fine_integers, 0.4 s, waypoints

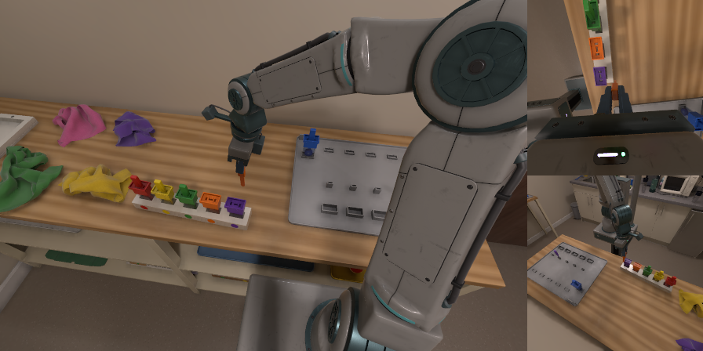R 400 281 1074, -2 15 -99, 100 -6 -3, 11. Base. Camera -3 161 1573, 60 9 -79, 15 -99 0
39991,28094,107399,-22008,-20613,-1411,1077,0,0,0

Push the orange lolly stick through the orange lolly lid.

36248,36311,107810,-21611,-21184,-1687,89,20,1,-2
